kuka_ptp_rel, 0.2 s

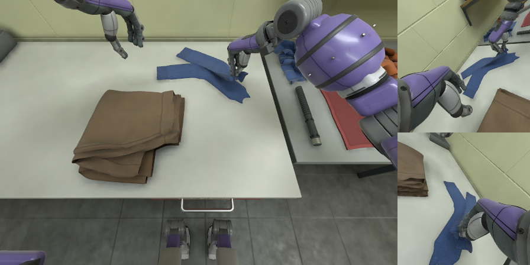R joints 83 37 -49 92 64 -69 -4, 591 -121 886, -1 0 -100, 72 69 0, 0, tips 13 39 125, 22 49 125, 5 50 126, -13 47 122. L joints 129 59 -94 109 81 -58 25, 546 177 1002, 0 0 -100, -87 49 0, 40, tips 15 -20 124, 21 -74 125, 4 -75 125, -12 -75 122. Torso joints 392. Base. Head 0 62. Camera 163 0 1252, 47 0 -88, 0 -100 0

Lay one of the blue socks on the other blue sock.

R: PTP_REL {A1 -1.51, A2 0.87, A3 0.06, A4 0.58, A5 -0.20, A6 1.15, A7 -0.42}
L: GRIP(39.8)
